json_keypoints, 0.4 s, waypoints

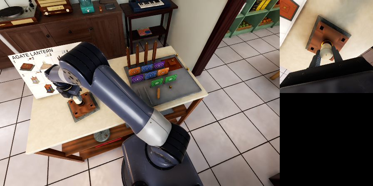R 498 369 105, 1 0 -100, -51 -86 0, 38. Base. Camera 8 132 757, 52 -18 -84, -33 -94 0
{"arm": {"points": [497.4, 368.8, 225.0, 512.7, 393.8, 105.1, 483.3, 344.2, 104.9]}, "base": [0.0, 0.0, 0.000]}

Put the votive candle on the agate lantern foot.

{"arm": {"points": [492.0, 367.5, 207.9, 509.9, 386.6, 88.2, 485.1, 344.8, 87.7]}, "base": [0.0, 0.1, 0.000]}
